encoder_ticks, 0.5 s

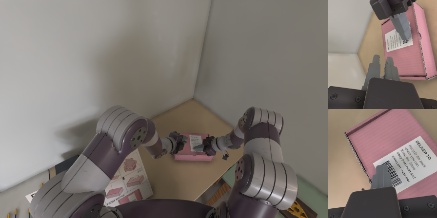R joints 23 31 43 90 -109 -43 25, 443 -195 93, 25 60 -76, 92 -39 -1, 0. L joints -32 10 47 106 -20 -40 -71, 431 -107 207, 56 -62 -55, -51 27 -81, 13. Torso joints 743. Base. Camera 24 -1 823, 72 0 -69, 1 -100 0
2312,2402,2534,3067,808,1553,2333,0,1678,2164,2580,3257,1817,1589,1237,13,743,0,0,2048

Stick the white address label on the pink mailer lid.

2353,2378,2474,3086,712,1517,2412,0,1678,2162,2580,3258,1816,1590,1237,13,743,0,0,2048
